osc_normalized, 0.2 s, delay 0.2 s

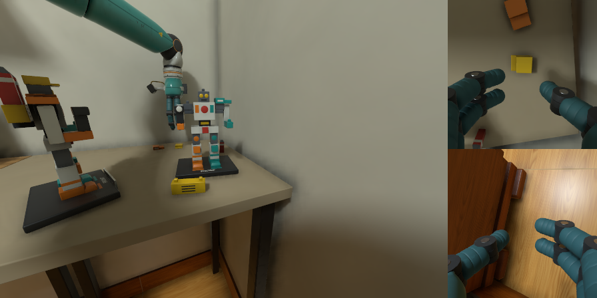R -127 -243 275, -62 -1 -78, 52 74 -42, 25, tips 0 -22 145, 12 21 147, -12 21 147. L 648 333 866, 0 0 -100, 92 39 0, 35, tips 0 26 146, 12 -25 146, -12 -25 147. Base. Head 16 17. Camera 183 26 938, 92 27 -29, 28 -96 0

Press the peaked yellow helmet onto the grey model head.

[0.000, 0.000, 0.000, 0.000, 0.000, 0.000, 0.59, 0.000, 0.000, 0.000, 0.000, 0.000, 0.000, 0.000, 0.000, 0.000, 0.001, 0.000, -0.006, -0.002, 0.003, 0.003, 0.45, 0.000, 0.000, 0.000, 0.000, 0.000, 0.000, 0.000, 0.000, 0.000, 0.000, 0.000, 0.000, 0.000, 0.000]
